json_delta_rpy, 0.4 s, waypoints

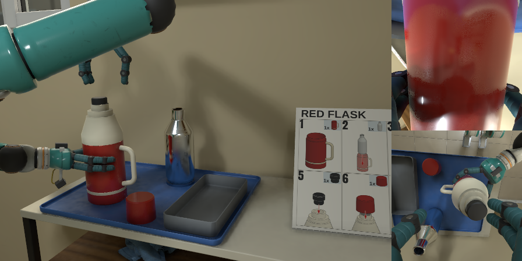R 430 -205 350, -1 1 -100, -12 99 1, 85, tips 0 -52 146, 12 51 146, -12 50 146. L 452 -162 125, 72 -68 -14, 69 73 1, 104, tips 0 61 146, 12 -60 147, -12 -60 147. Base. Camera -357 -782 431, 90 38 -23, 38 -92 -3

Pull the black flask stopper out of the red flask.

{"right": {"position": {"x": 20.9, "y": 43.3, "z": -3.9}, "rotation": {"roll": 0.3, "pitch": -0.1, "yaw": -7.0}, "grip": 0.68, "thumb": {"thumb_x": 0.0, "thumb_y": 0.1, "thumb_z": 0.1}, "index": {"index_x": 0.0, "index_y": 0.1, "index_z": 0.0}, "middle": {"middle_x": 0.0, "middle_y": 0.3, "middle_z": 0.0}}, "left": {"position": {"x": -0.6, "y": 0.7, "z": -8.0}, "rotation": {"roll": 0.4, "pitch": 0.5, "yaw": 0.1}, "grip": 0.70, "thumb": {"thumb_x": 0.0, "thumb_y": -43.4, "thumb_z": -3.4}, "index": {"index_x": 0.0, "index_y": 36.8, "index_z": -0.9}, "middle": {"middle_x": 0.0, "middle_y": 35.8, "middle_z": -0.9}}, "base": {"forward": -0.1, "left": -0.1, "turn_left": 0.0}}
